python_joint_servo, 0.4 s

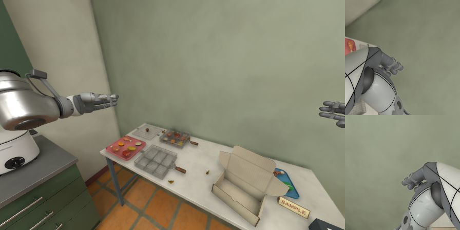R joints 15 52 51 122 -96 73 -96, 470 -393 562, 54 84 -3, 84 -54 2, 104, tips 9 -10 133, 25 112 135, 7 113 135, -11 113 131. L joints 55 111 -35 124 -112 25 -23, 574 291 561, 61 -79 2, -75 -57 33, 104, tips 9 10 133, 25 -112 135, 6 -113 135, -11 -113 131. Torso joints 747. Base. Head 6 24. Camera 148 9 681, 91 9 -41, 10 -99 0
right.servo_j([0.263, 0.910, 0.897, 2.121, -1.669, 1.279, -1.677])
right.gripper.move(0.104)
right.move_thumb(0.009, -0.010, 0.133)
right.move_index(0.025, 0.112, 0.135)
right.move_middle(0.007, 0.113, 0.135)
right.move_ring(-0.011, 0.113, 0.131)
left.servo_j([0.968, 1.929, -0.612, 2.169, -1.963, 0.437, -0.398])
left.gripper.move(0.104)
left.move_thumb(0.009, 0.010, 0.133)
left.move_index(0.025, -0.112, 0.135)
left.move_middle(0.006, -0.113, 0.135)
left.move_ring(-0.011, -0.113, 0.131)
torso.move(0.747)
base.move(0.000, 0.000, 0.000)
head.move(0.103, 0.415)

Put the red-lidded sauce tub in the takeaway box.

right.servo_j([0.261, 0.910, 0.903, 2.125, -1.666, 1.281, -1.675])
left.servo_j([0.968, 1.937, -0.611, 2.173, -1.963, 0.433, -0.393])
base.move(0.055, -0.012, 0.040)
